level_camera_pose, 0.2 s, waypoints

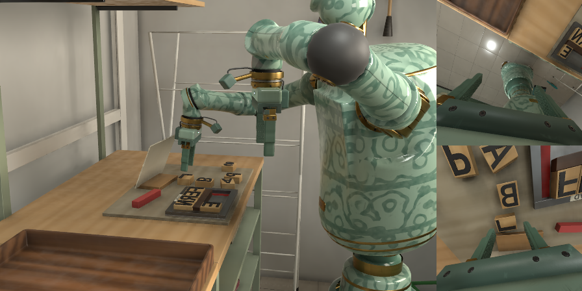R -95 421 1566, -11 99 3, -19 1 -98, 60. L 99 241 1068, 0 100 0, -5 0 100, 110. Camera 494, 0 22 97, 100 0 0
R476605642489599503481501402060 L525560517500600500495500600110

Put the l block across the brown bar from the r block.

R476607643488599504478501402060
